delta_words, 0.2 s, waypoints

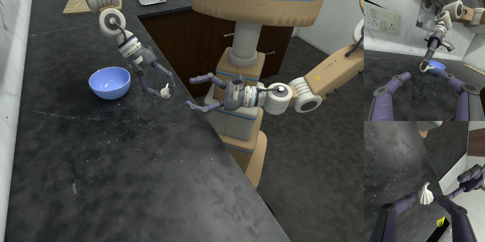R -59 440 526, 55 78 -28, 79 -60 -14, 25, tips 0 -21 145, 0 20 146. L 22 425 510, -98 5 20, 17 -34 93, 60, tips 0 39 146, 0 -37 146. Camera 1401, -1 73 68, 100 2 0

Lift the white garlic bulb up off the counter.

R right 8 up 5 near 17 tipaway 2 cw 7 tipright 5 close 14t500508498i500489497 L left 20 down 10 near 2 tipnear 1 cw 1 tipleft 3 open 1t500500500i500499500
